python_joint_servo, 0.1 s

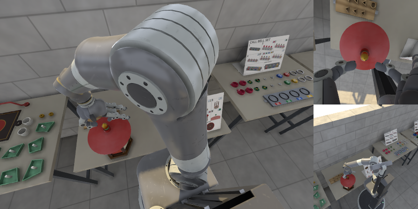R joints -57 10 -16 118 -14 62 109, 387 293 1099, 0 -1 -100, 7 -100 1, 48, tips 0 -37 159, 30 124 157, 0 35 162, -30 124 157. Torso joints 821. Base. Camera 9 133 1680, 55 -19 -81, -33 -95 0
arm.servo_j([-0.994, 0.175, -0.278, 2.051, -0.249, 1.087, 1.902])
arm.gripper.move(0.048)
arm.move_thumb(0.000, -0.037, 0.159)
arm.move_index(0.030, 0.124, 0.157)
arm.move_middle(0.000, 0.035, 0.162)
arm.move_ring(-0.030, 0.124, 0.157)
torso.move(0.821)
base.move(0.000, 0.000, 0.000)

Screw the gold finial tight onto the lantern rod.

arm.servo_j([-1.001, 0.085, -0.276, 2.027, -0.325, 1.223, 1.885])
arm.gripper.move(0.050)
arm.move_thumb(0.000, -0.038, 0.160)
arm.move_middle(0.000, 0.036, 0.162)
